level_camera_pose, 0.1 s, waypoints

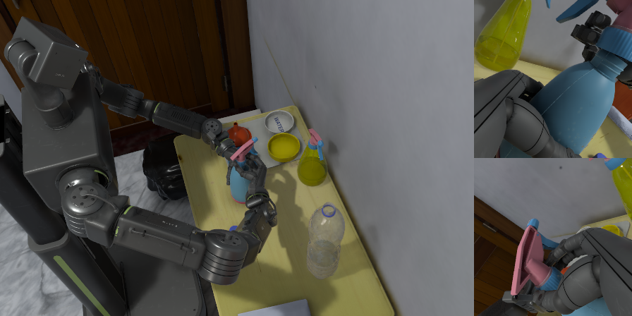R -87 1203 855, -69 1 72, 71 15 68, 28, tips 13 18 104, 20 58 105, 6 59 105, -8 36 47, -18 35 43. L -90 1307 852, 0 26 -97, -100 0 0, 72, tips 13 5 104, 18 -82 106, 4 -78 105, -10 -80 102, -23 -78 91. Base. Camera 2083, -7 81 58, 100 8 0
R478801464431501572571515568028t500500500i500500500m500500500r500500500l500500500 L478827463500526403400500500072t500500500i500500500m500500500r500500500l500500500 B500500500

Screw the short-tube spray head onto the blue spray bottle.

R478801463431501572572507569013t501521494i499491498m499490497r500499501l501499501 L478827463500526404400500500058t501475501i500508501m500506500r500503500
